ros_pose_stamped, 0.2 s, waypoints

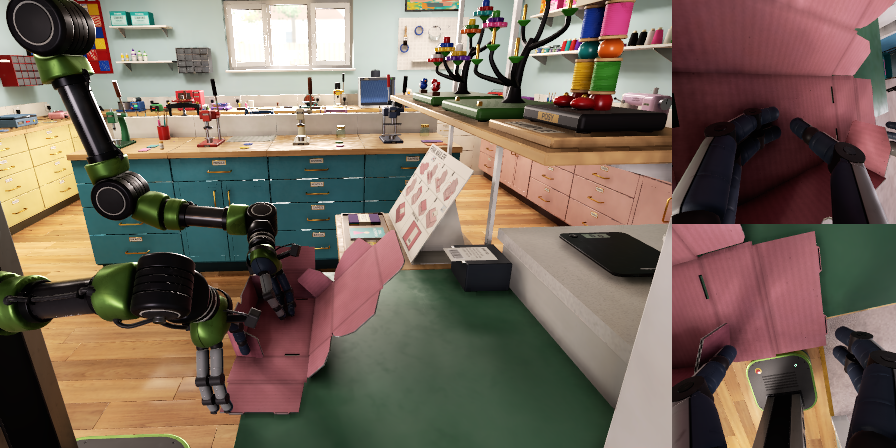R 479 -187 36, 19 5 -98, -14 -99 -8, 108, tips 0 -63 146, 12 63 146, -12 63 147. L 545 16 26, 34 -52 -78, -26 -85 45, 10, tips 0 15 146, 12 -14 147, -12 -10 146. Base. Camera 643 -750 514, 2 94 -35, 100 -3 -1
right_pose: {position: {x: 0.4789, y: -0.1866, z: 0.0364}, orientation: {x: -0.993, y: 0.072, z: -0.093, w: 0.033}}
right_gripper: {position: 0.1084}
right_thumb: {thumb_x: 0.0000, thumb_y: -0.0627, thumb_z: 0.1455}
right_index: {index_x: 0.0115, index_y: 0.0629, index_z: 0.1463}
right_middle: {middle_x: -0.0115, middle_y: 0.0626, middle_z: 0.1467}
left_pose: {position: {x: 0.5451, y: 0.0161, z: 0.0262}, orientation: {x: 0.941, y: -0.080, z: 0.203, w: 0.259}}
left_gripper: {position: 0.0101}
left_thumb: {thumb_x: 0.0000, thumb_y: 0.0153, thumb_z: 0.1456}
left_index: {index_x: 0.0115, index_y: -0.0140, index_z: 0.1466}
left_middle: {middle_x: -0.0115, middle_y: -0.0099, middle_z: 0.1458}
base: {forward: 0.0000, left: 0.0000, turn_left: 0.000}

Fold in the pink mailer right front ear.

right_pose: {position: {x: 0.4696, y: -0.1223, z: 0.0326}, orientation: {x: -0.994, y: 0.069, z: -0.080, w: 0.022}}
right_gripper: {position: 0.1106}
right_thumb: {thumb_x: 0.0000, thumb_y: -0.0652, thumb_z: 0.1456}
right_index: {index_x: 0.0115, index_y: 0.0631, index_z: 0.1460}
right_middle: {middle_x: -0.0115, middle_y: 0.0632, middle_z: 0.1465}
left_pose: {position: {x: 0.5452, y: 0.0169, z: 0.0169}, orientation: {x: 0.942, y: -0.080, z: 0.201, w: 0.258}}
left_gripper: {position: 0.0298}
left_thumb: {thumb_x: 0.0000, thumb_y: 0.0153, thumb_z: 0.1451}
left_index: {index_x: 0.0115, index_y: -0.0134, index_z: 0.1458}
left_middle: {middle_x: -0.0115, middle_y: -0.0486, middle_z: 0.1506}
base: {forward: 0.0001, left: 0.0001, turn_left: 0.000}
